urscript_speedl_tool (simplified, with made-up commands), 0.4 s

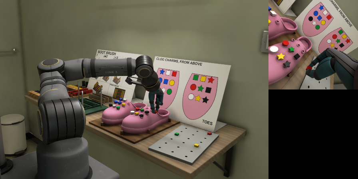R 95 316 940, 0 100 0, 63 0 78, 4, tips 13 27 104, 13 49 106, 6 38 53. Base. Camera 420, 1 24 97, 100 -3 0

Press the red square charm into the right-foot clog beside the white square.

speedl(in_tool([0.213, 0.060, -0.074, 0.01, -0.01, 0.09]), a=5)
rq_move(255)
set_thumb([0.000, 0.000, 0.000])
set_index([0.000, 0.000, 0.000])
set_middle([0.000, 0.000, 0.000])
set_base([0.000, 0.000, 0.000])
